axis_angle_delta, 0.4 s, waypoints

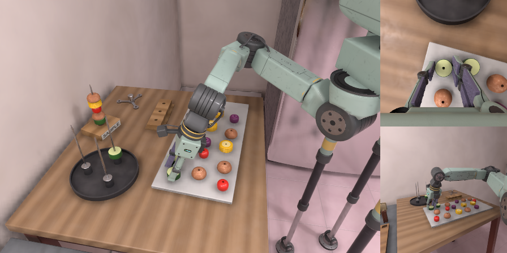R 693 -34 39, 37 -7 -93, -18 -98 0, 38. Base. Camera 730 498 613, -13 -77 -62, -98 18 -2

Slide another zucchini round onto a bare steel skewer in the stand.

position: 9.8 -0.5 13.2; rotation: 0.03 -0.01 1.00 10.5; gripper: 3.7
base: 0.0 0.0 0.0
